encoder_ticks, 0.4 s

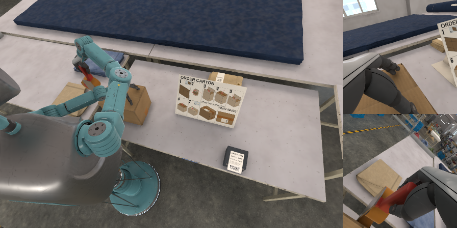R joints 78 -1 -63 57 79 -70 -24, 524 98 1157, -3 1 -100, 25 97 1, 16, tips 14 31 125, 20 62 125, 3 63 125. L joints 44 1 -67 76 20 -45 65, 472 -154 979, -5 -51 -86, -97 24 -8, 96, tips 16 13 122, 22 -105 124, 5 -107 126. Torso joints 458. Base. Camera -151 -528 1850, 48 12 -87, 6 -99 -11
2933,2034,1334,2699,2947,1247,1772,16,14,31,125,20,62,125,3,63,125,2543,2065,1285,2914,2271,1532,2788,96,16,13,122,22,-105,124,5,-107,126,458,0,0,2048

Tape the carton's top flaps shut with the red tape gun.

2946,2030,1328,2693,2942,1231,1783,0,16,64,110,20,43,117,4,47,118,2541,2062,1280,2901,2277,1533,2784,96,12,16,120,22,-106,124,2,-105,126,458,0,0,2048
